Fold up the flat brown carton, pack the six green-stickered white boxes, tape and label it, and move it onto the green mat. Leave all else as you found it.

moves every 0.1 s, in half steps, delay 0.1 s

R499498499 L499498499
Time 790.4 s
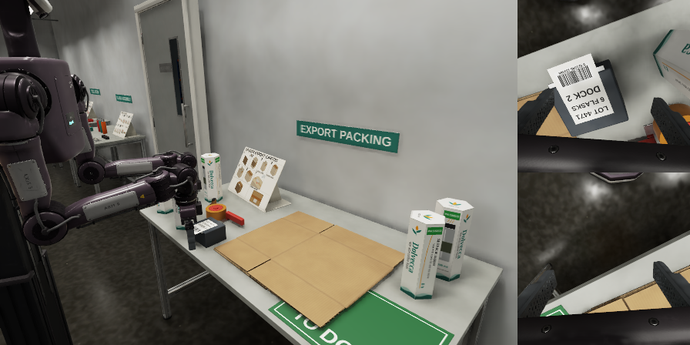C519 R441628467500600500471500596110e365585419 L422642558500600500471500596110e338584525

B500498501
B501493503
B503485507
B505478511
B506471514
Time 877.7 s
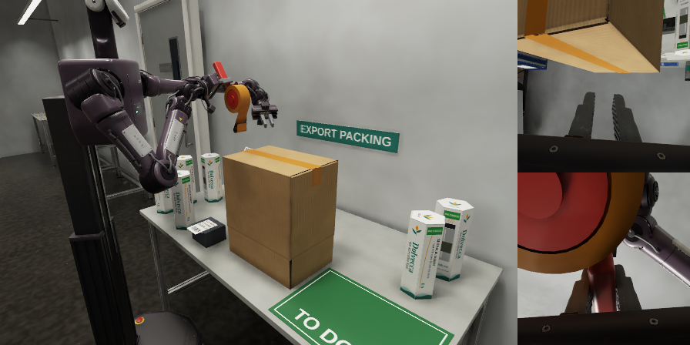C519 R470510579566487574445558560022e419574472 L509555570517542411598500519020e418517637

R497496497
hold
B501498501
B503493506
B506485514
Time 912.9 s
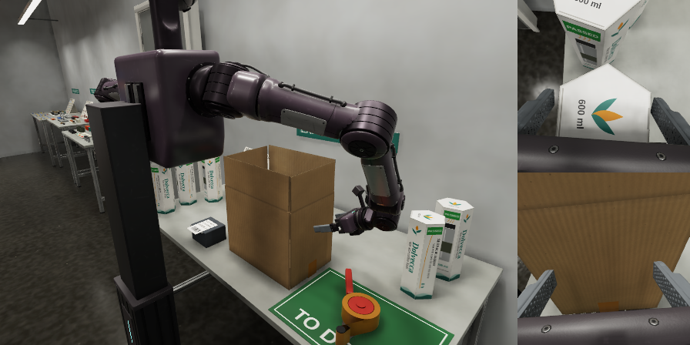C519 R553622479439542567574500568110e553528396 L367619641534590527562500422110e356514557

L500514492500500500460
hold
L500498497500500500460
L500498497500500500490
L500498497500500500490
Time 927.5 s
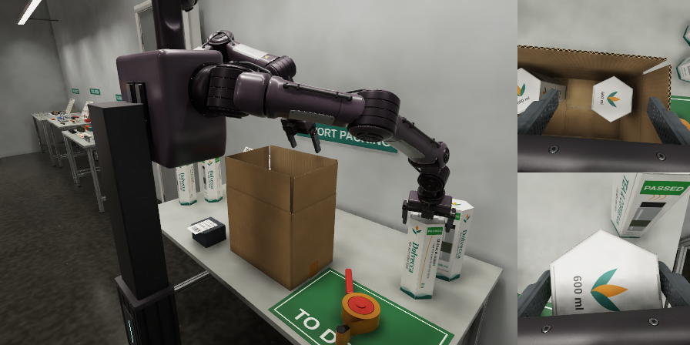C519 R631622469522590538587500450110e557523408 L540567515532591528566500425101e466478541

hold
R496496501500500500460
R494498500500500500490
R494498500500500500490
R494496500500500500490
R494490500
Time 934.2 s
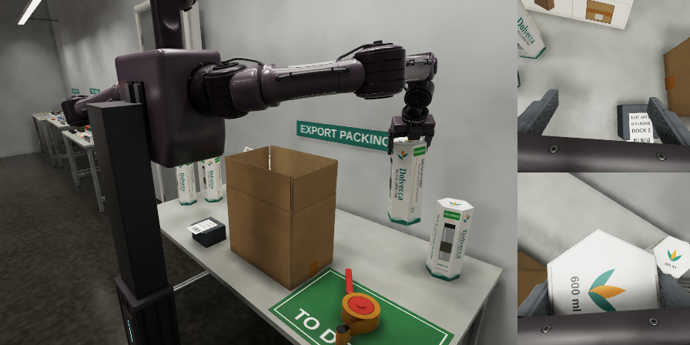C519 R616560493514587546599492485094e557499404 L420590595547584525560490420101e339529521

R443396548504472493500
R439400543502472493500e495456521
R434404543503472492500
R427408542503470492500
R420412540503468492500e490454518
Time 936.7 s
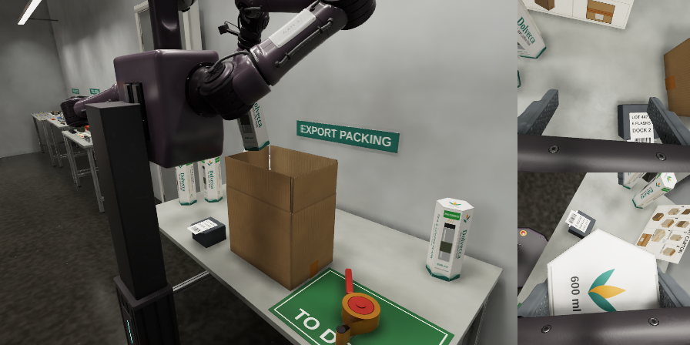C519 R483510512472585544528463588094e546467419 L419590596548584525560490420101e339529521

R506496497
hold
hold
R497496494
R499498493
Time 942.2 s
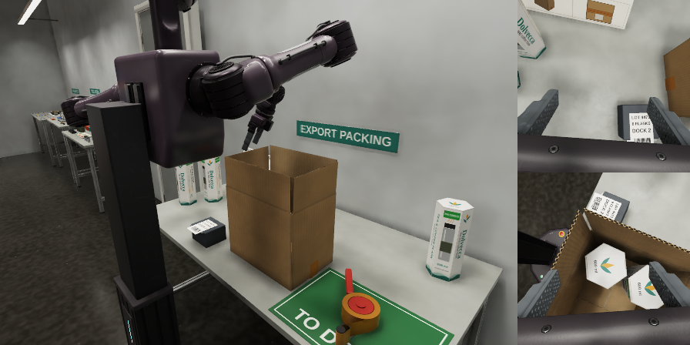C519 R489567531459590514533500594101e548485452 L420590596547584525559490420101e339529521

hold
hold
L486508541505494487509
L472516584509488478500
L465514599509488478500e511518520
L463506601508488482500e516516534
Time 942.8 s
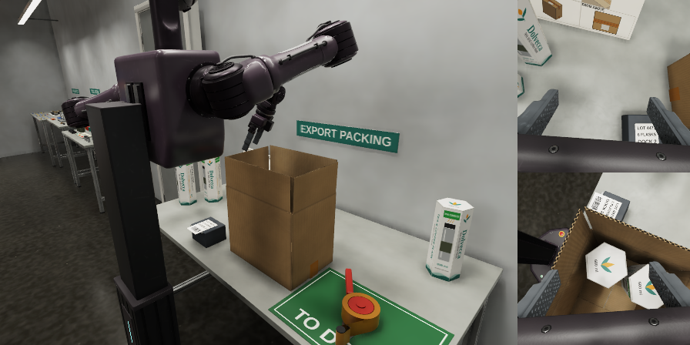C519 R490567530459590514533500594101e548485452 L416593607554578531563487423101e340531523

L462498602506488486500e517500550
L462494599503490492500e521492560
L463490598502490496500e525486567
L463490598501490499500e529474574
L462492597500492503500e537464583
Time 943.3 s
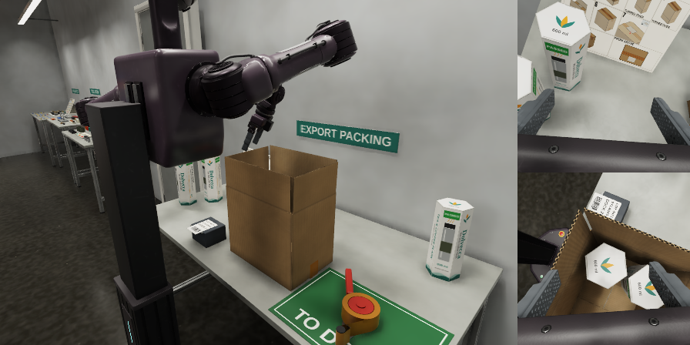C519 R489567531459590514533500594101e548485452 L405593636558571539568483429110e346528539

L459492596497492508500
L456496596494490517500
L455502592492490527500
L460514571489492538500e603422595
L470526544487496545500e611458577
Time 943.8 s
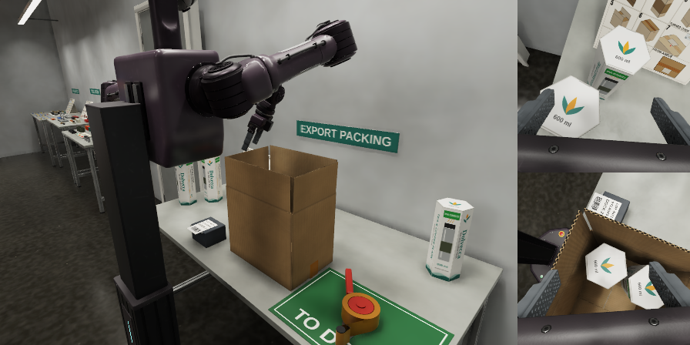C519 R489567531459590514533500594101e548485452 L393593663544582538576490435110e365510564

L490524515492498529500e571492546
L497512497497498511500
hold
hold
R499498496
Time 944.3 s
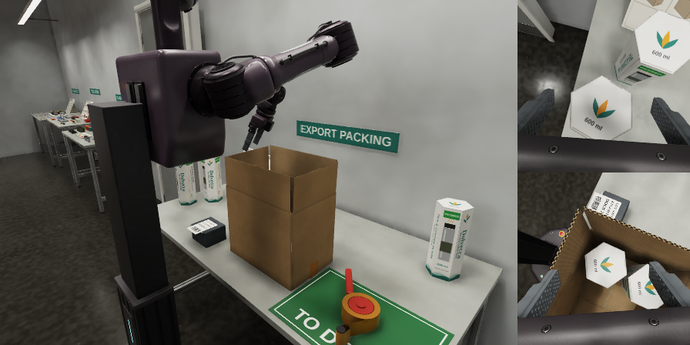C519 R489567531459590514533500594101e548485452 L391597668528590534577500437110e373509570

hold
L506496495
L507496493
hold
hold
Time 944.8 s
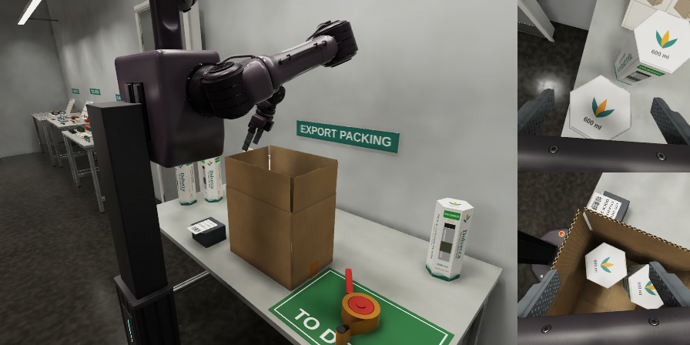C519 R490567531459590514533500594101e548485452 L392597667528590534577500437110e373509570

hold
L499496493
L500502494
L499532496500496500500
L497564497500492500500e527534511
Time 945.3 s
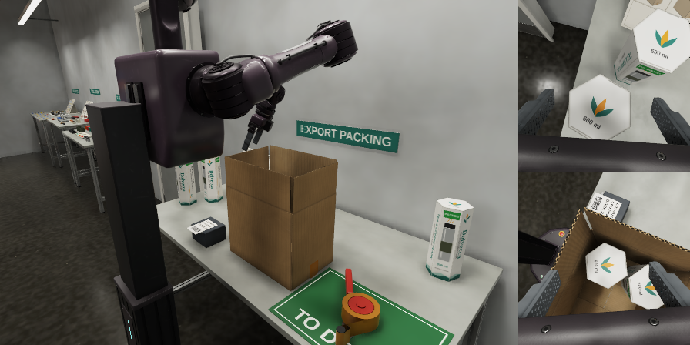C519 R489567531459590514533500594101e548485452 L391599667528590534578500437110e374510570

L496580496500490500500e531546512
L495580494501490501500e529550508
L497564494e531544509
L499548493501498499460
L500526494501500499460
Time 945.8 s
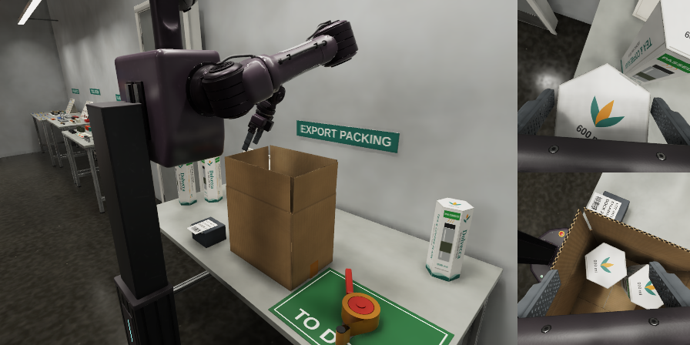C519 R489567531459590514533500594101e548485452 L390619667525590536582500442110e380520572

L500512494500500500460
L502502496500500500460
L500500494500500500490
L500500494500500500490
L500500494500500500490
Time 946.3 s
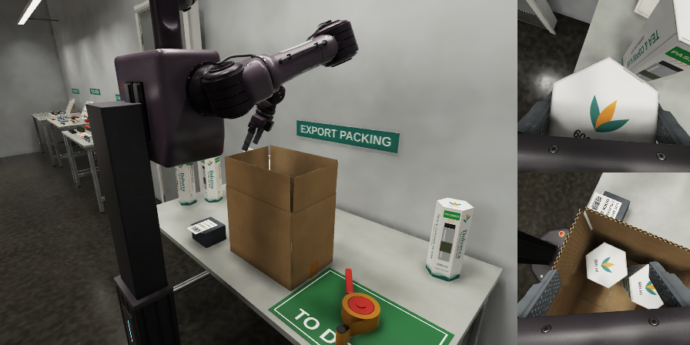C519 R490567530459590514533500594101e548485452 L390622667525590536582500443093e381522572

L500500494500500500490
L500498494
L500492494
L500480494
L499448496
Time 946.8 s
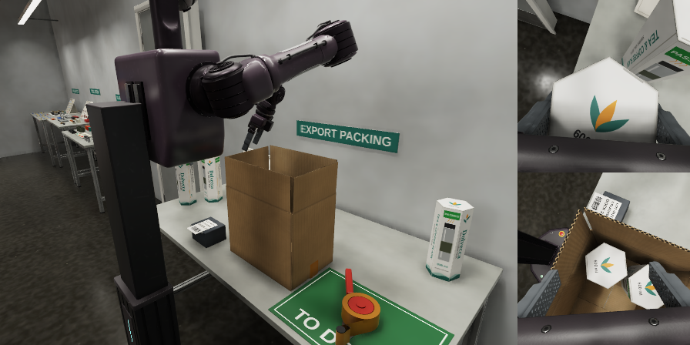C519 R489567531459590514533500594101e548485452 L390621667525590535582500443093e380521572

L502424496
L502442493
L500472492
hold
hold
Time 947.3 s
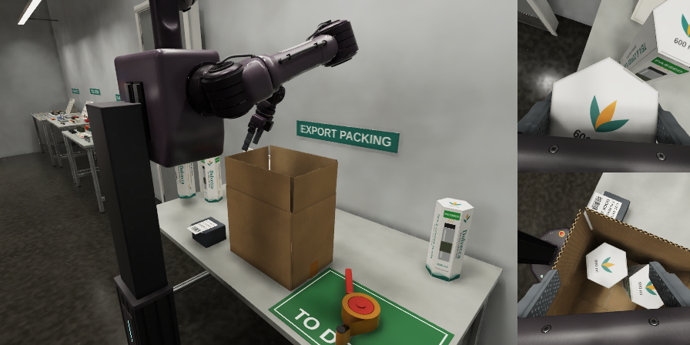C519 R489567530459590514533500594101e548485452 L390611667525590536582500443093e376515571

hold
hold
L500490494
hold
hold
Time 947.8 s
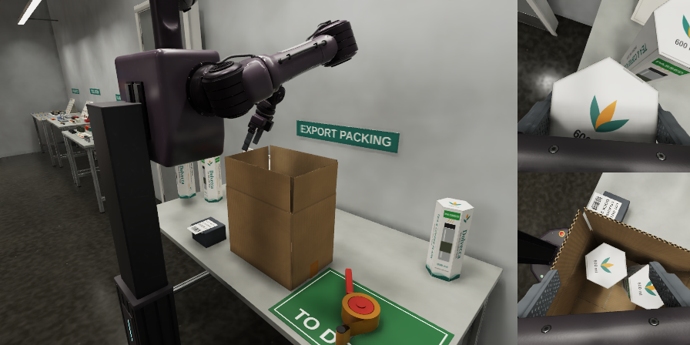C519 R489567531459590514533500594101e548485452 L390611667525590536582500443093e376515571

hold
hold
R547484486501510501500
R597472475503520503500
R619470462504526504500
R614476455504526504500
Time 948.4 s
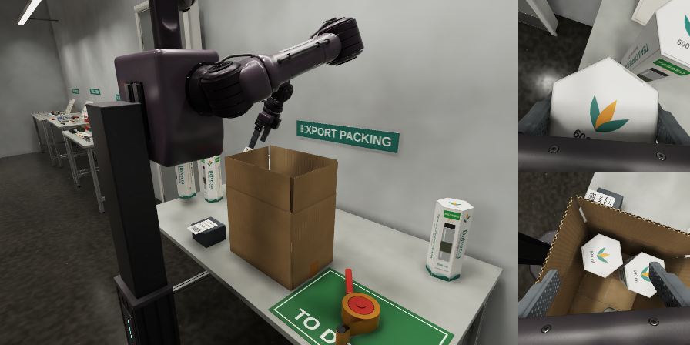C519 R503563528459589519542500591101e553485438 L390611668525590536582500442093e376515571

R609480449503526503500
R605488448503528503500
R598498441503528503500
R594504431503528503500
R587512418504530504500
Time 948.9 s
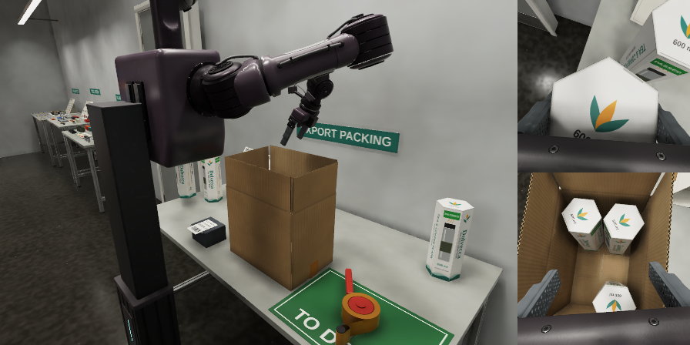C519 R532560514463587533564499577101e556489411 L390611667526590536582500442093e376515571

R578520407504530504500e484528405
R565530400501528504500
R553536398503528503500
R538542395503526503500
R529544393501524504500
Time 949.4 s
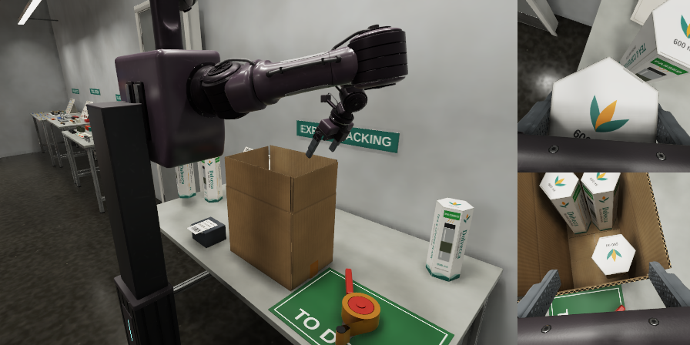C519 R551568489470584545583499556101e549501382 L390611667525590536582500442093e376515571

R519548392501522504500
R510550391503522503500
R503552390503520503500
R498552390503518503500
R492554392500518503500e410546445
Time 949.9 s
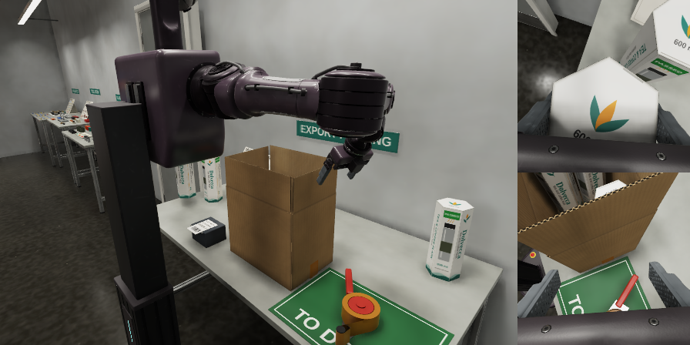C519 R555582459477582553593501538101e527516358 L390611667525590536582500442093e376515571

R489550401500516503500
R492530439501510501500
hold
R500502497
hold
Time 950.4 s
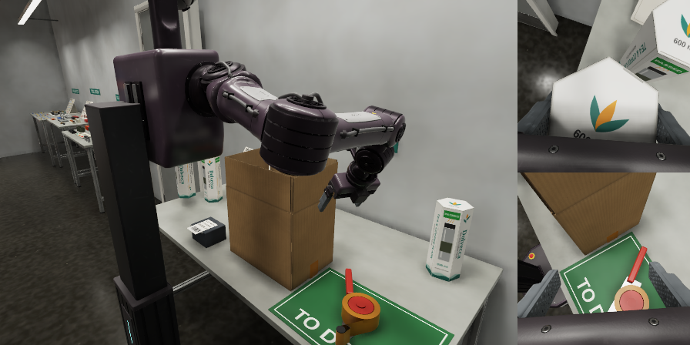C519 R553590443482581556596502528101e514521352 L390611667525590536582500443093e377516571

R500500497 L505490490499500499500
L520462457490502493500
L539434422481506488500
R499498493 L552420407476508484500
L557420405478510482500
